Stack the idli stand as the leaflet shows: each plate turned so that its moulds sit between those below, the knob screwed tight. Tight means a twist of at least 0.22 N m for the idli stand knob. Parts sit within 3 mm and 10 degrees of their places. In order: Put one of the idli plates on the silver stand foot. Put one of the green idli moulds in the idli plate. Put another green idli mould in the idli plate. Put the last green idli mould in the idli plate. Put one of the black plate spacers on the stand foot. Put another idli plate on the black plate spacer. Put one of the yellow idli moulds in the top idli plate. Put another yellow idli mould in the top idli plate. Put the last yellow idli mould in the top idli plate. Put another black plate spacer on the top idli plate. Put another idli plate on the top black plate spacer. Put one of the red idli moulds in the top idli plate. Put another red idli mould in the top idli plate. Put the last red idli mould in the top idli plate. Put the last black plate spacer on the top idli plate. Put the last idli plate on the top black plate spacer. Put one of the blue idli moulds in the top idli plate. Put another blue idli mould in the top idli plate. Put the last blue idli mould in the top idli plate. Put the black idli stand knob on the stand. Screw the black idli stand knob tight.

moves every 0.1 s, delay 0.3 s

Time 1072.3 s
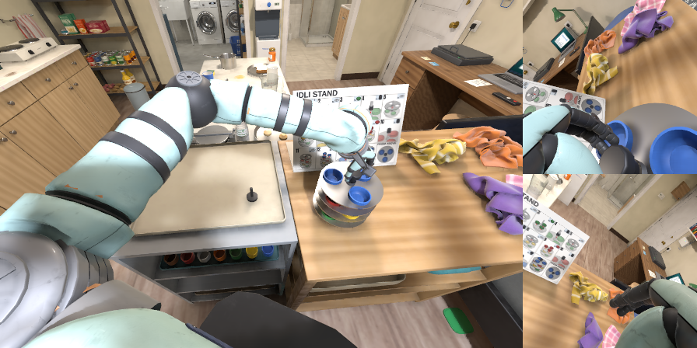C548 R616509285500600500537500593081t513490603i518589604m503589605e598492195 L558597341500600499422499438041t513487605i520433605m506434605e465538332 E522545

L499497499501459501500t500495500i500505500m500505500
L499497499501481501500
Lt500495500i500505500m500505500
Lt500495500i500505500m500504500
Lt500497500i500501500m500501500
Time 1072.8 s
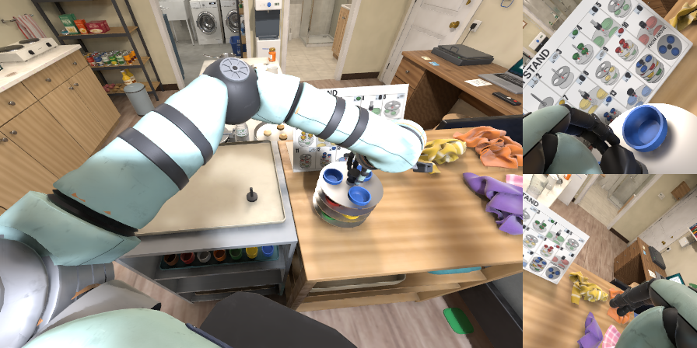C548 R615509285500600500537500593081t513490603i518589604m503589605e598492195 L558597341501600499497499400037t513486605i520436605m506436605e483530323 E522545

Lt500491498i499503499m499504499
L499498499500513501500t501485497i499506499m499506498
L498499499500535500500t501484496m499507498
L498499499500548499500t501484496i499509498m500509497
L497499500500553499500
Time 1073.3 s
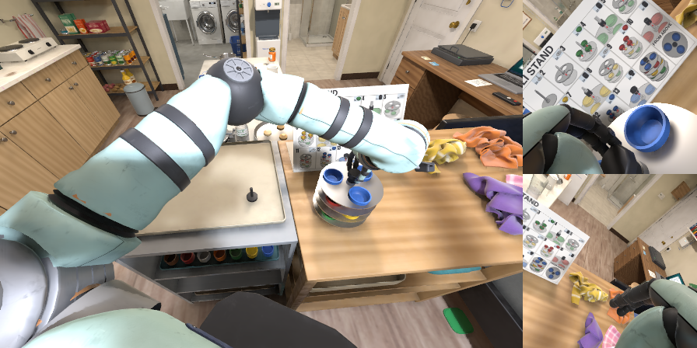C548 R615509285500600500537500593081t513490603i518589604m503589605e598492195 L558597341500600500495500400030t513482605i520439605m505439605e485530322 E522545

L498499500500554499500t500485496
L499498499500553499500
L499498499500553500500
L499498499500553499500
L499498500499553499500
